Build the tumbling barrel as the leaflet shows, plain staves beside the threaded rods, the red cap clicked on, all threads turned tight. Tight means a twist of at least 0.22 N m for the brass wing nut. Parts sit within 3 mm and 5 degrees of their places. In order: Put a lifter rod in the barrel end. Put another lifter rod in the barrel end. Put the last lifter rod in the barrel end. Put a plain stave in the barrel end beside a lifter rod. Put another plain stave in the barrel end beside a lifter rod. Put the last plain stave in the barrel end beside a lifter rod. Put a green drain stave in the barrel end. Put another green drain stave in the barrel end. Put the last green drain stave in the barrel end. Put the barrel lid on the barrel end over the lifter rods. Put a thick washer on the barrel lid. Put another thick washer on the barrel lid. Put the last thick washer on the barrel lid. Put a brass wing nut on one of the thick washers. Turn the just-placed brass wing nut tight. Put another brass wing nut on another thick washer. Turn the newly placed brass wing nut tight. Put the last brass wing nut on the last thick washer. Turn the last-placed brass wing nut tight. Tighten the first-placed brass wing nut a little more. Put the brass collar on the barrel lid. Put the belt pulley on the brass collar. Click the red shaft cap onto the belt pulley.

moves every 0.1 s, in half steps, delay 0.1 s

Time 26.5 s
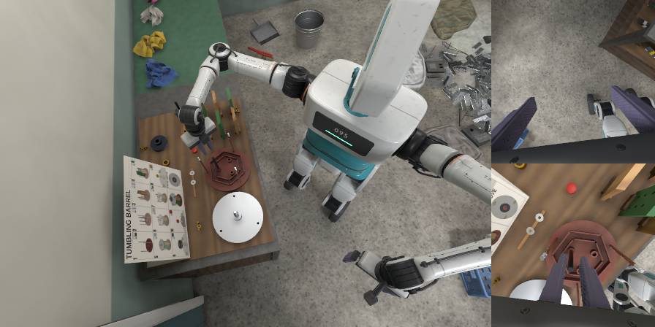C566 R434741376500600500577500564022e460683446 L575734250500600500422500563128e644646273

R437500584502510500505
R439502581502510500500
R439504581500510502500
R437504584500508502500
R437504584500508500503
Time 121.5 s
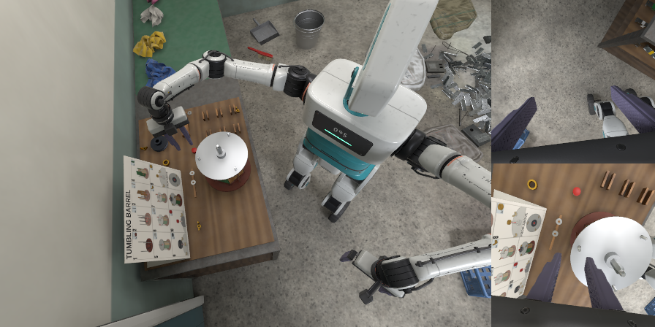C566 R416716365508599491587497550044e454676425 L573734251500600500423500564128e642646272

R438574492492458503500
R465594498497476505500
R486604498499492504500e499530516
R496608499
R498606500
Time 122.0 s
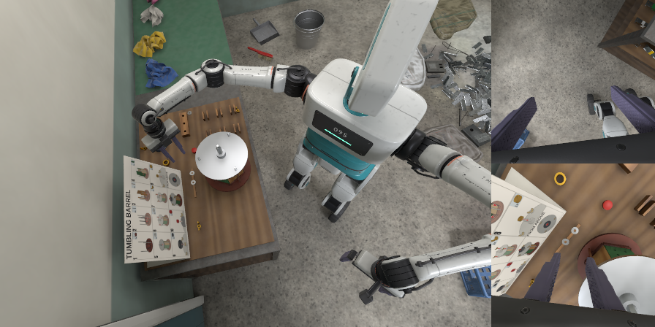C566 R407741364509599490574500567044e453684424 L573734251500600500423500564128e642645272

R500606500
R500604500
R500604500
R498596500
R498578500
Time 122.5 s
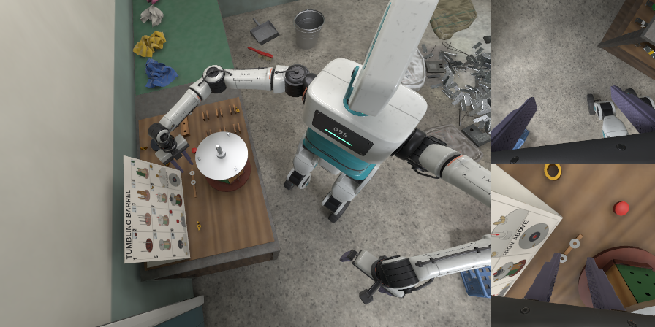C566 R407767364509599490575500567044e453692424 L573734251500600500423500564128e642645272

R500554500
R502526500
hold
R500498500
hold
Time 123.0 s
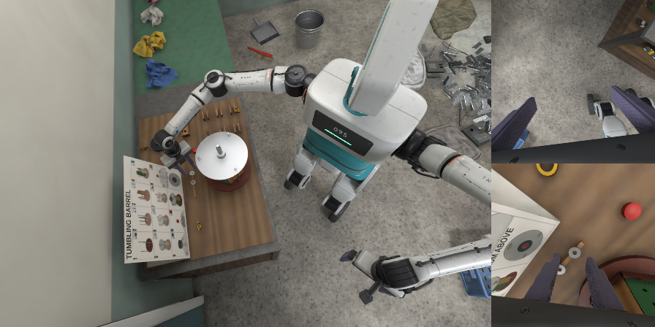C566 R407777364509599490575500566044e453696423 L573734251500600500423500564128e642645272

hold
R500520502500500498500
R502540502
R502542502
R500532502
R500518500
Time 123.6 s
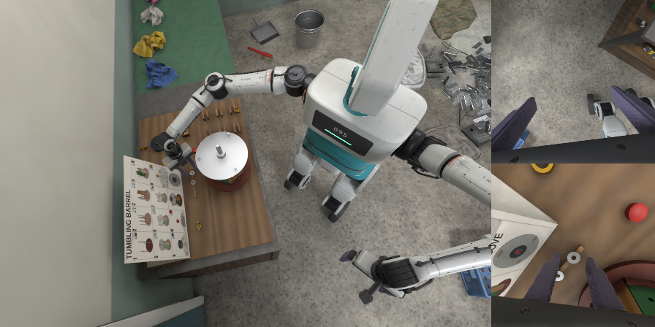C566 R407783364510599489575500566044e453699422 L573734251500600500423500564128e642645272

hold
hold
R500500500500500500460
R500500500500500500460
R500500500500500500460
R500500500500500500460
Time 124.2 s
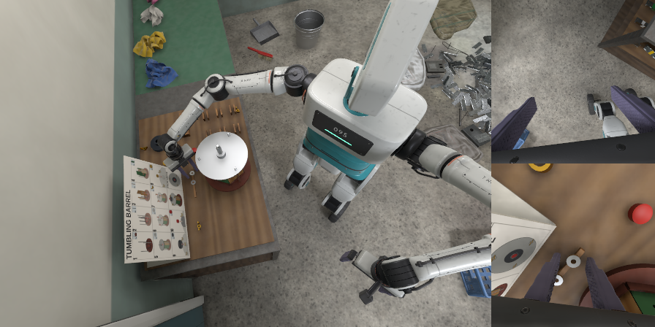C566 R407785364510599489575500567031e453700421 L573734251500600500423500564128e642645272

R500498500500500500478
hold
R500496500
R500478500
R500456500
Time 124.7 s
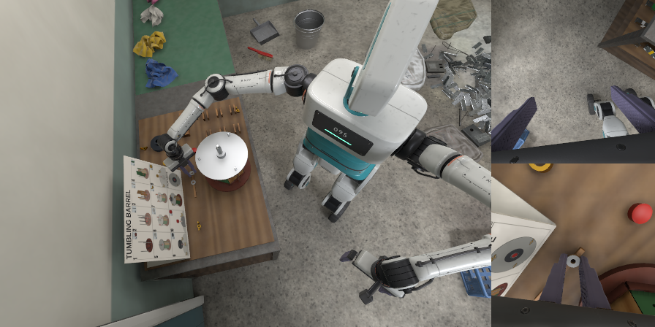C566 R407785364510599489575500567021e453699422 L573734251500600500423500564128e642645272

R500436500
R500424500
R500414500
R500408500e497460505
R502406502e499462504
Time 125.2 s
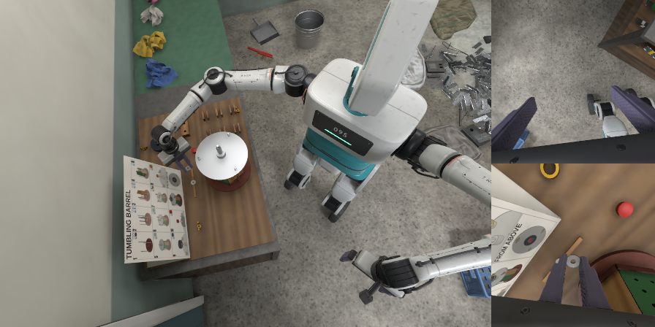C566 R407765364509599489575500567021e453691425 L573734251500600500423500564128e642646272

R508406501
R521410503
R534416507
R552430509
R567450511
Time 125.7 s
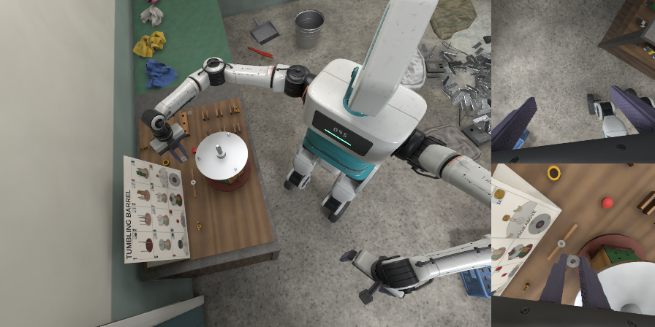C566 R411742365509599489575501566021e454685429 L573734251500600500423500564128e642646272

R558478508
R539500506
R521506503
R506504501
hold
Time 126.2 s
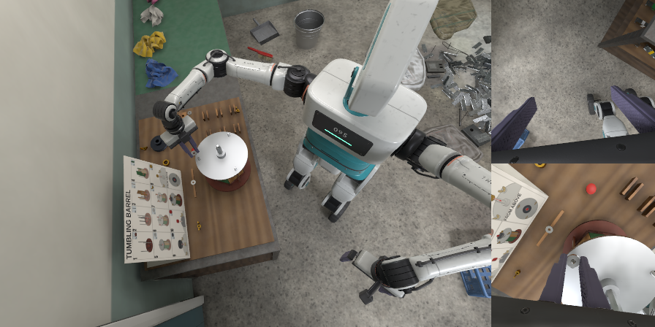C566 R424736367509599489575500566021e456684437 L573734251500600500423500564128e642646272

hold
hold
R503502495
R507504493
R507504493
R507504493
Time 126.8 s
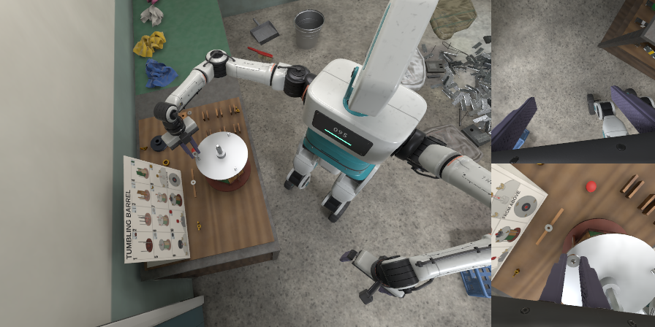C566 R425737366510599489575500567021e456684437 L573734251500600500423500564128e642646272

R509504492
R509504492
R507504493
R507504493
R507506493
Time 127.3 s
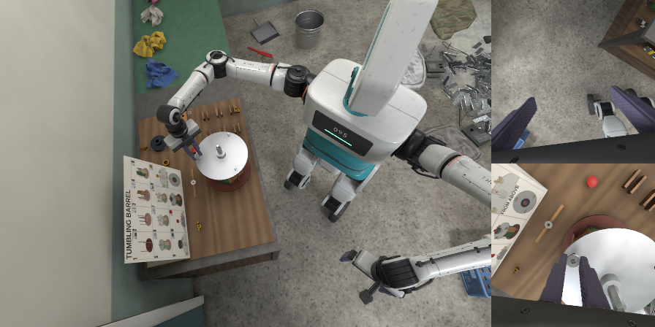C566 R427738364510599489575500567021e456685436 L573734251500600500423500564128e642646272

R503508495
R500510500
R500510500
R500512500
R500512500
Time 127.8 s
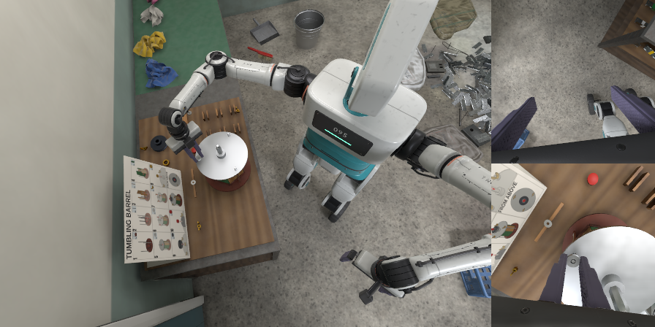C566 R428741363510599489575500567021e456685436 L573734251500600500423500564128e642646272

R500512500
R500510500
R498510500
R498512500
R500512500
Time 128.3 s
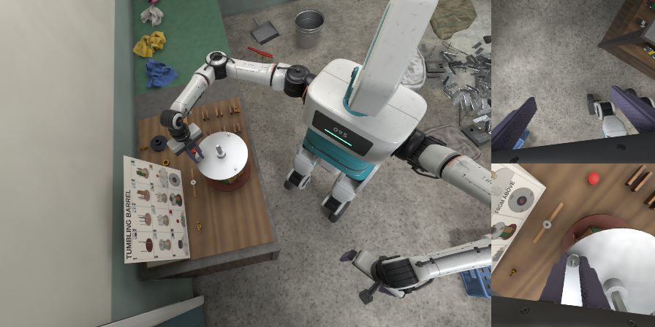C566 R427744363510599489575500567021e456686436 L573734251500600500423500564128e642646272

hold
R500502502
hold
hold
R500504500500500500513
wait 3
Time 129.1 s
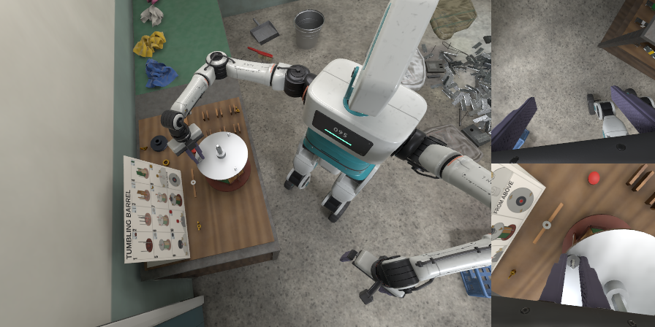C566 R427745363510599489575500566021e456686437 L573734251500600500423500564128e642646272

hold
hold
R502502500
R500484500
R498458498500500498504
R479446483495500497500
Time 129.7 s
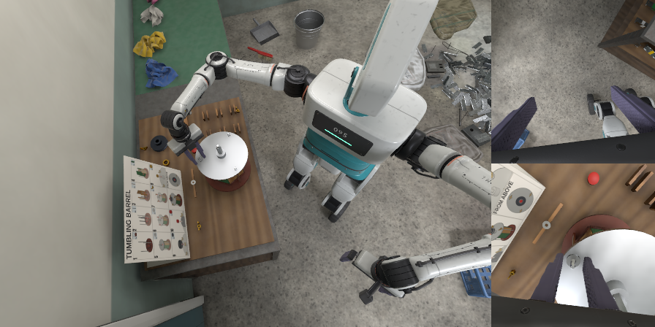C566 R427743363510599489575500567034e456686436 L573734251500600500423500564128e642646272

R451452462493498493505
R434476448490498489500e485484423
R428502443488500490500
R444538459491500493500
R470580479495500497500
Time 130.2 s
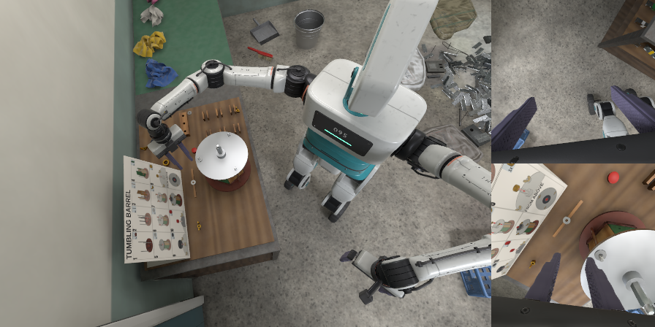C566 R413736352518596481574499567043e452684417 L573734250500600500423500564128e642646272

R488604492
R495608497
R498606500
R500606500
R500592500
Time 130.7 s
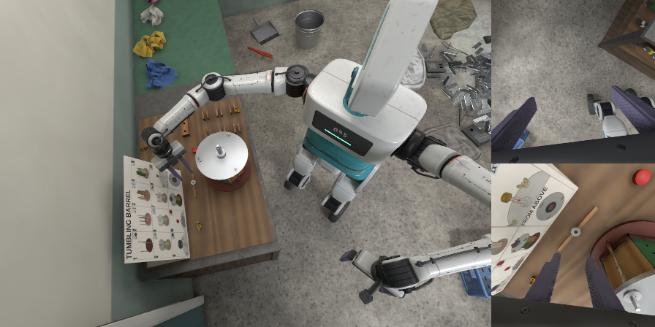C566 R410763350519596480574499567043e452695415 L573734251500600500423500564128e642646272

R498570500
R500542500
R500516500
hold
hold
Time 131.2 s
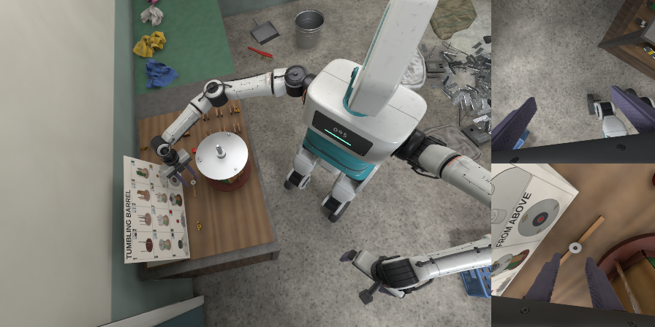C566 R410777350519596480574499567043e453699413 L573734251500600500423500564128e642646272

hold
R500520502498502500500
R503538504
R503540504
R500530500
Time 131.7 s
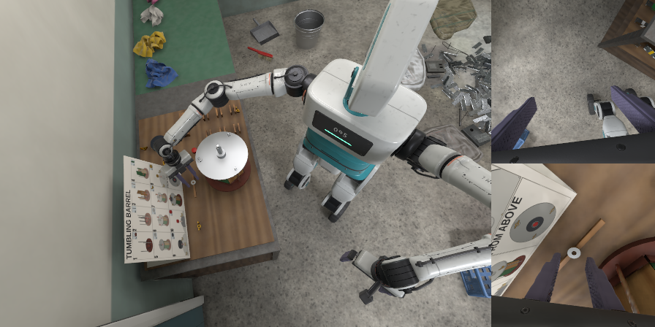C566 R411783351519596479575500566043e453702413 L573734251500600500423500564128e642646272

R502518500
hold
hold
R498500500500500502460
R498500500500500502460
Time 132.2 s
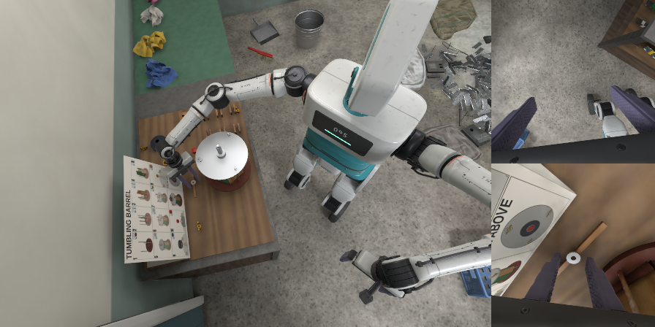C566 R411785351518596479575500566043e453702413 L573734251500600500423500564128e642646272

R500500500500500500460
hold
hold
R500500500500500500474
R500496500
